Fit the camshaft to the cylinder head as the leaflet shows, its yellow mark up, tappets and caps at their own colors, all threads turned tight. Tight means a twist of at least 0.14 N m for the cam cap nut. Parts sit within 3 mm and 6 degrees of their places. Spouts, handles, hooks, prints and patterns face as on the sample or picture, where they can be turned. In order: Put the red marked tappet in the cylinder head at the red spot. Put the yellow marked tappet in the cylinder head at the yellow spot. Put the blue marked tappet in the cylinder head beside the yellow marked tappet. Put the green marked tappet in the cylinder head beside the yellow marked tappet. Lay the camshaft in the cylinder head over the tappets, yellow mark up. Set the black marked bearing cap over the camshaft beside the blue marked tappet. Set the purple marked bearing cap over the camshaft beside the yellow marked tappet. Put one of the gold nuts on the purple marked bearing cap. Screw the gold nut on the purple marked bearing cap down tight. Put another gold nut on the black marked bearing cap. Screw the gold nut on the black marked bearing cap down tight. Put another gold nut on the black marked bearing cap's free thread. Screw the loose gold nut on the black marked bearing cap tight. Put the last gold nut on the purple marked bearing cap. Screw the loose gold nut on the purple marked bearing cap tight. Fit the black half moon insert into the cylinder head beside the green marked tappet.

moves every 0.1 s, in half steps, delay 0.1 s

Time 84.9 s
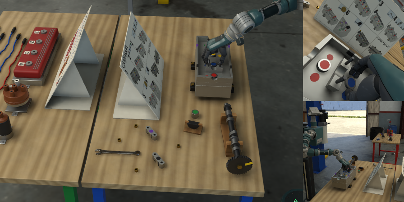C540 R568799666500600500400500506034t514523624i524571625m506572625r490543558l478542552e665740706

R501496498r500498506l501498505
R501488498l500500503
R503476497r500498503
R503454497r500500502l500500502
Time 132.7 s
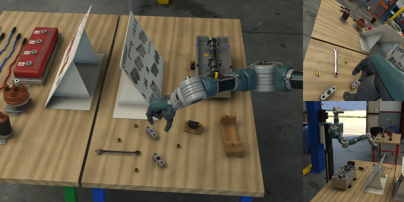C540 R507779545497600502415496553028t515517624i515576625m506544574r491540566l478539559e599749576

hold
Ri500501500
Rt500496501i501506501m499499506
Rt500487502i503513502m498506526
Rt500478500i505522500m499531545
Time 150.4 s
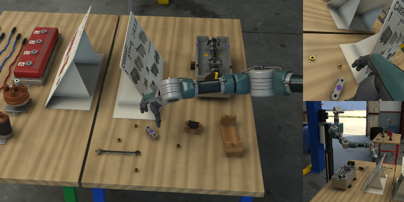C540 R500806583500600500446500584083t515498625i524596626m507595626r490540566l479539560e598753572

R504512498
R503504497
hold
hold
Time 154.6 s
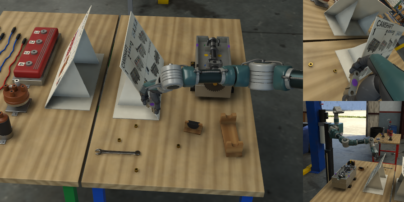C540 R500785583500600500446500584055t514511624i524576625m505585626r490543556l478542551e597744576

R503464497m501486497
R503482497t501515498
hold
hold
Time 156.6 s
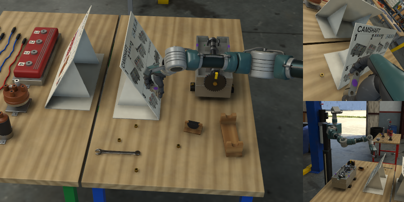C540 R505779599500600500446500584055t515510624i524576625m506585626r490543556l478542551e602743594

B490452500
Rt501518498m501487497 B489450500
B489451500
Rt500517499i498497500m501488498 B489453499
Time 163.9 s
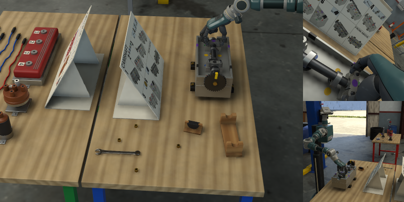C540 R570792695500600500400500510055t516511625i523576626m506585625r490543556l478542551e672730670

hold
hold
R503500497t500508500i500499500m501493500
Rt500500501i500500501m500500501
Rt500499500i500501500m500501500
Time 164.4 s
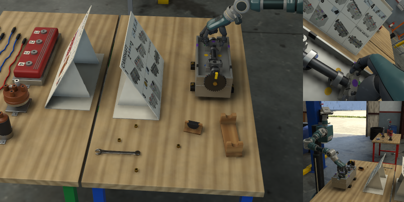C540 R570792695500600500400500510056t515510624i523576626m506585625r490543556l478542551e672730670

Rt500499500i500502500m500501500
Rt500498499i500503499m500502499
R501498498t500497500i500504500m500502500
Rt500492500i500513500m500508500r500499504l500499503
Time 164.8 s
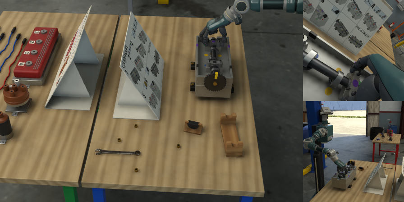C540 R570792695500600500400500510061t515507624i524579626m506588625r490543556l478542551e672730669

Rt500494500i500512500m500506500
Rt500497500m500503500r500498507l501498506
Rm500498500r500499504l500499503
Rl500500503
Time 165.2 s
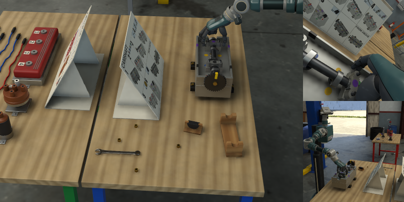C540 R569792695500600500400500510075t515502624i524591626m506593625r490541562l478540556e672730669

Rr500500502l500500502
Rr500499503
Rr500500502
Rr500500502l501500501
R503492497
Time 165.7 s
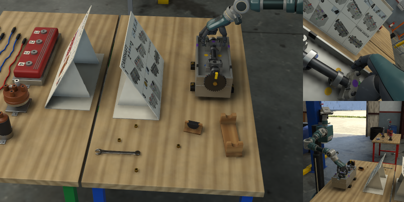C540 R569792695500600500400500510074t515502624i524591626m506592626r490540565l478540558e672730669

R503482497
R503462497l500499501
R502440494
R489436473
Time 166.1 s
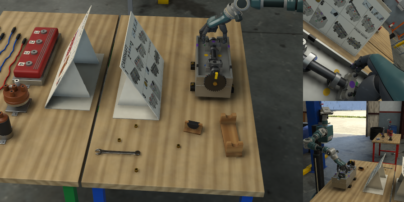C540 R569785695500600500400500510074t515502624i524591626m506592626r490540566l479539559e673728670

R468452438
R451470408e465518495
R444480398
R444484395
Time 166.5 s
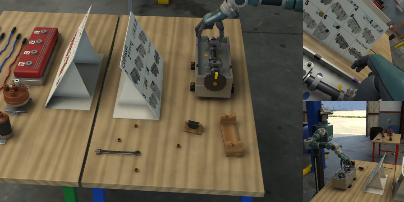C540 R560777679500600500400500510074t515502624i524591626m506592626r490540566l479539560e667731669

R445486396500502500500
R444484398
R443484396
R444486395
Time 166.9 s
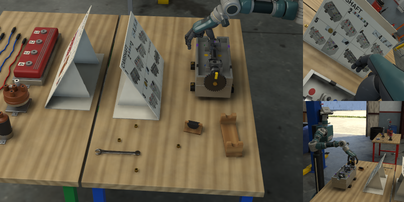C540 R548774657500600500401500511074t515502624i524591626m506592626r490540566l479539560e654738665

R445486396
R444486398e425516462
R444486398e423510458
R453502412
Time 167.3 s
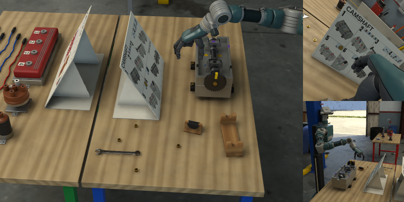C540 R535772636500600500401500511074t515502624i524591626m506592626r490540566l479539560e638742657

R467528437
R482542465
R496536486
R503522497
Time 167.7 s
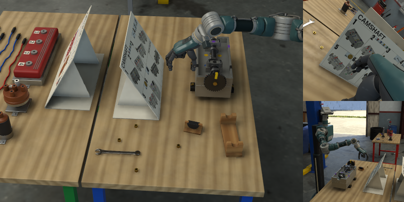C540 R530778627500600500401500511074t515502625i524591626m506592626r490540566l479539560e632746652

hold
hold
hold
B501499503
B502496511
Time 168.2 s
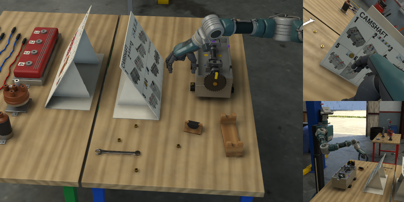C540 R530780627500600500401500511074t515502625i524591626m506592626r490540566l479539560e632746652

B504491524
B507486538
B510481549
B512477559
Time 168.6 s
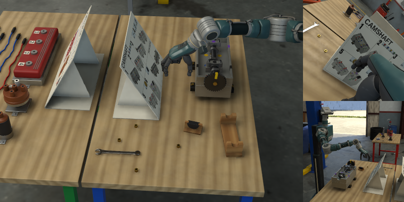C540 R523779618500600500400500503074t515502625i524591626m506592626r490540566l479539560e619746651

B514474567
B515473573
B516472576
B516471578
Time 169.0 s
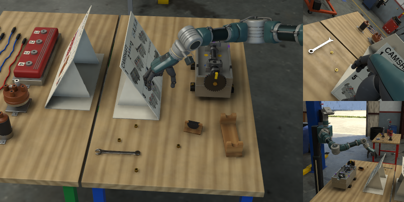C540 R505780595500600500402500483074t515502625i524591626m506592626r490540566l479539560e593746645

B516470579
B516471576
B515473571
B513476564
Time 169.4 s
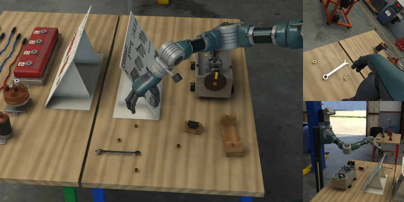C540 R492780564500600500408500461074t515502625i524591626m506592626r490540566l479539560e566746633

B511480556
B509483545
B507487534
B504492521
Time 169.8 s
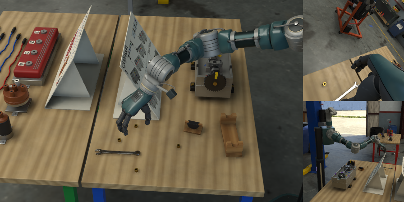C540 R487779541500600500415500447074t515502625i524591626m506592626r490540566l479539560e551746623

B501497509
hold
hold
hold
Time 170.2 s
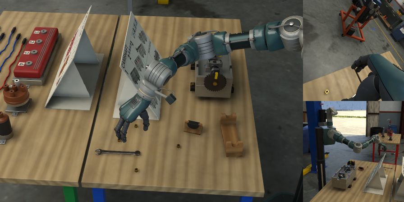C540 R487779537500600500417500445074t515502625i524591626m506592626r490540566l479539560e550746622

hold
hold
hold
hold
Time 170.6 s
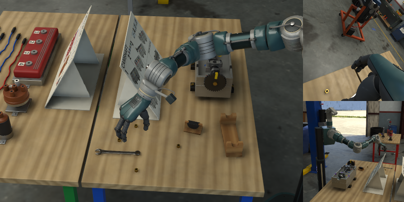C540 R487780537500600500417500445074t515502625i524591626m506592626r490540566l479539560e550746622

Ri500501500m500499500
Rt500497500i498505500m500487497
Rt500492500i495510500m499465482
Rt500488499i494512499m500458463
Rt500489499i494509498m501468454
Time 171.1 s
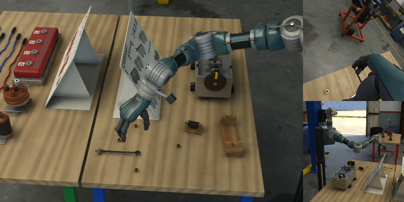C540 R487779537500600500417500445071t515497625i520600626m505566615r490540566l479539560e549746622

hold
hold
hold
Rm500500499
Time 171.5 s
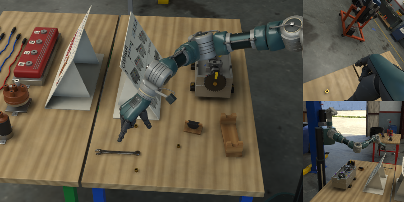C540 R487779537500600500417500445072t515488623i516606624m506544575r490540566l479539560e549746622

R503502500t500509502i500495502
R503510500t500515502i500489502
R503524500t500514501i500489501
R503540500i499489498
R503560500i499489491
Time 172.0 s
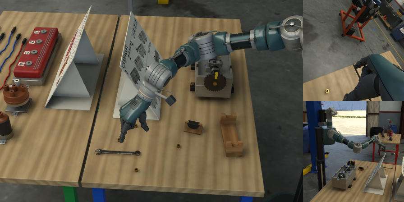C540 R486783537500600500417500445053t515501625i516594625m506544575r490540566l479539560e550748622

R502576501t500499499i500487484
R502586501t500487498i501488485
R502588501i502490491
R502582501i502490497
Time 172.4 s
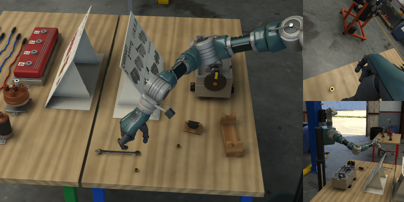C540 R486800538500600500417500445049t515497625i516578609m506544575r490540566l479539560e553755621

R503568500i501494499
R503548500i501495500
R504530501t500501500i500499499
R504514501t500507502i500497499m500500499r500500499l500500499
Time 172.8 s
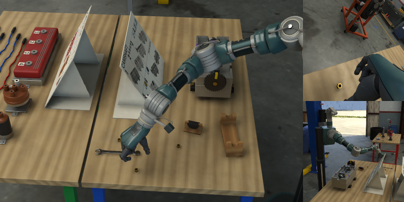C540 R486813538500600500417500445049t515492624i517569608m506544575r490540566l479539560e555759620

R503504500t500502500i500498500r499500500l501500500
Rt500506500i500497501
Rt500507499r500500501l500500501
R503498500t500508497m500500501
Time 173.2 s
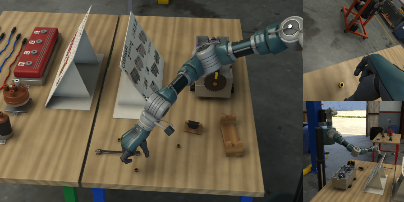C540 R486814538500600500417500445042t516498625i517567608m506544574r490540566l479539559e555759620

Rt499508494
Rt499508489
R502498501t500512484
Rt501512487
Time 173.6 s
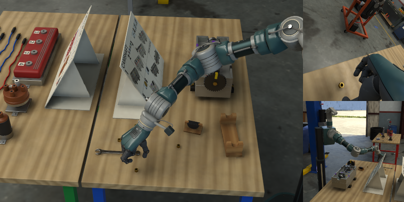C540 R486814538500600500417500445030t515510617i517566608m506544575r490540566l478539560e555759620

Rt502511493
Rt501509498
Rt500505499i500498499
Rt500503498i501494497m500500498r500500498l500500498
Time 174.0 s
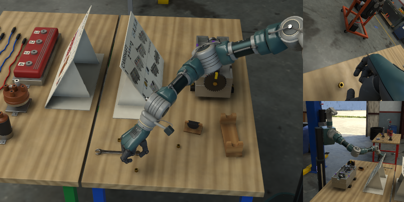C540 R486814538500600500417500445016t517523607i517566608m506544575r490540566l479539560e555759620

R504500501t501500500i500501500m499500500r500500499l501500500
R504502501500504500500t501500500i500501500
R503504500500508500500t500504500i500499500m500500499r500500499l500500499
R504506498500514500500t500503500i500501500m501500500r500500501l500501500
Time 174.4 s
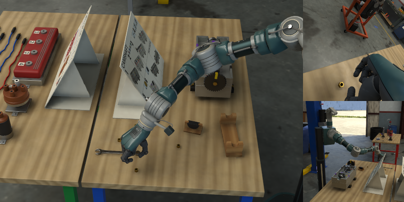C540 R486815538500600500416500446014t517525606i518565607m506544574r490540565l479539560e555760620

R506512499500520500500i500499500
R506514499502524501500i499502501m500500501l500500501
R505516497502526501500e501508486
R505516497500526500500
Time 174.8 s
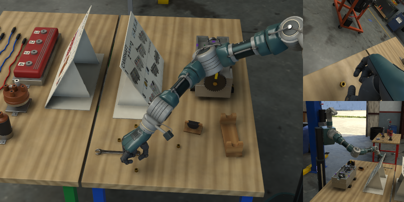C540 R487818538500600500409500460011t517528606i518565607m507543574r490540566l479539560e556762617

R506516499499526502500i500501500
R506516499499526502500
R506518499500526500500
R504518498500522500500
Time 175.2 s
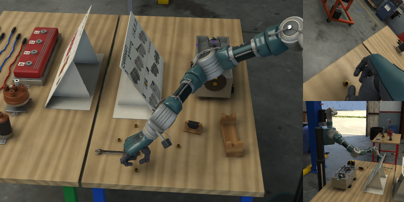C540 R487822538500600499403500478012t517528606i517566608m506543574r490540566l478539560e557765614

R504522498502518501500
R503526500
R503528500500504500500
R503524500
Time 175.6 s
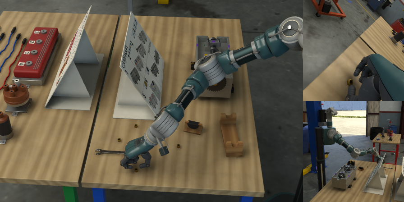C540 R487827538500600500401500488012t517528606i517566608m506543574r490540566l478539560e558767611

R504516501
R503508500
hold
hold
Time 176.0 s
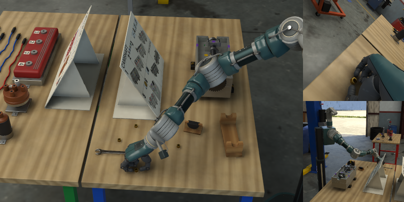C540 R487829538500600500401500489012t517528606i518566607m506543574r490540566l478539560e558768610

Rt500503501i500497501
Rt500505501i500496501
Ri500496501
Ri501495500
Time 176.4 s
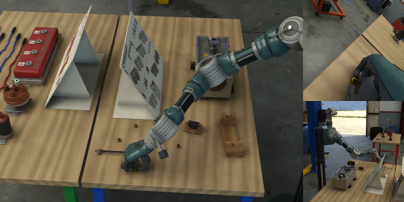C540 R487829538500600499401500489007t517531606i518563607m506543574r490540566l478539560e558768610

Ri501495500
Rt501502500
Ri500496501
Rt501500500i499500500
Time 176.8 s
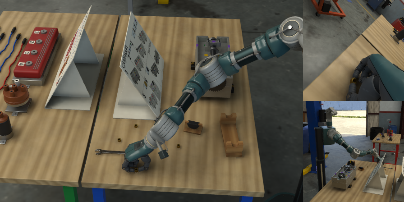C540 R487829538500600499401499489003t517533606i519559607m506543574r490540566l478539560e558768610

Rt500501499i500498499m500500499r500500499l500500499
Rt500502498i500498498m500500497r500500497l501500497
hold
Rt500502499i500497499m500500497r500500497
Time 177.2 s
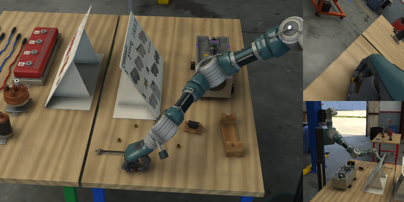C540 R487830538499600499401499489002t517534605i518559606m506544572r490540564l479539557e558768610

Rt500502500m500500497r500500497l501500498
hold
Rm500500497r500500497l500500498
R504502501
R504498501m500500497r500501498l500501498
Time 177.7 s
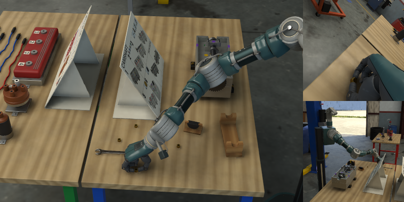C540 R487829538499600499401499489002t517534605i518559607m506544568r490540560l479539555e558768610

R504492501
R506484499i501496499m500501498r499501498l500501498
R506476499
R503466500
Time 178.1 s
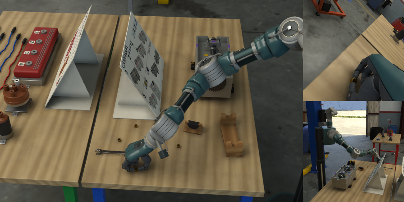C540 R488828538500600500401500489002t517534606i519558607m506544565r490541558l479540553e558767611

R502452501t500503499i500496499m500500499r500502499l500501499
R503428500
R504410498e481466510
R503394500
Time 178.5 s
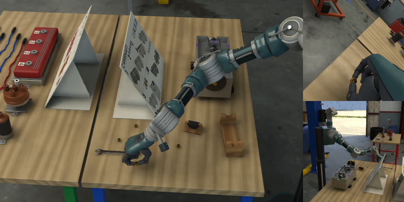C540 R488816538500600500401500489002t517534606i518558608m506544564r490542557l478541552e555763614

R506388499501498498500
R509384502501494498500
R515388507500486500500
R530404517500470500500
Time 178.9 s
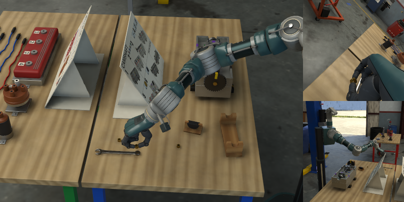C540 R488792538500600500401500486002t517534606i518558608m506544564r490543557l478541552e552755616

R542426524500454500500
R550456528501444498500
R553480530501440498500e516470575
R553494530501438498500
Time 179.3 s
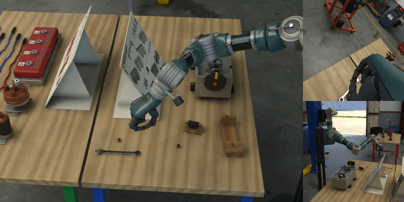C540 R497779543500600500411500454002t517534606i518558608m506544564r490543557l478541552e554749631

R553496530500440500500
R553494530498440499500i501495498
R553494530500440497500
R551494529500440497500
